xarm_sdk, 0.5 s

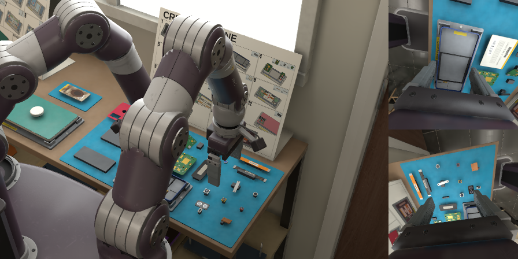R 441 -168 98, 1 1 -100, -100 0 -1, 94. L 371 -4 41, 0 -1 -100, 100 -2 0, 81. Base. Camera -397 -586 1066, 63 38 -67, 52 -85 1
right.set_servo_cartesian([441.0, -167.9, 98.1, -179.5, 0.4, -89.9])
right.set_gripper_position(850)
left.set_servo_cartesian([371.0, -3.6, 40.8, -179.9, 0.3, 88.8])
left.set_gripper_position(733)
base.move(0.0, 0.0, 0.0)

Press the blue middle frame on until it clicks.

right.set_servo_cartesian([441.0, -168.0, 98.1, -179.5, 0.4, -89.9])
left.set_servo_cartesian([370.9, -3.0, 41.5, -179.8, 0.3, 88.8])
left.set_gripper_position(234)
